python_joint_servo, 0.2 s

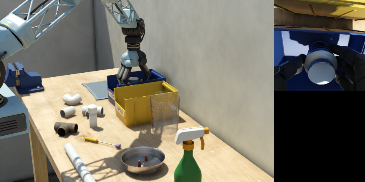R joints -14 57 20 75 -21 52 -136, 791 353 80, -1 0 -100, -100 8 1, 60, tips 0 -40 175, 30 32 177, 0 43 178, -30 30 177. Torso joints 612. Camera -148 -1385 776, 45 82 -34, 87 -49 -2
arm.servo_j([-0.245, 0.990, 0.350, 1.317, -0.370, 0.902, -2.377])
arm.gripper.move(0.060)
arm.move_thumb(0.000, -0.040, 0.175)
arm.move_index(0.030, 0.032, 0.177)
arm.move_middle(0.000, 0.043, 0.178)
arm.move_ring(-0.030, 0.030, 0.177)
torso.move(0.612)

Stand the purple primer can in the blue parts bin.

arm.servo_j([-0.246, 1.004, 0.347, 1.317, -0.375, 0.887, -2.374])
arm.gripper.move(0.045)
arm.move_thumb(0.000, -0.015, 0.167)
arm.move_index(0.030, 0.020, 0.174)
arm.move_middle(0.000, 0.018, 0.173)
arm.move_ring(-0.030, 0.021, 0.174)
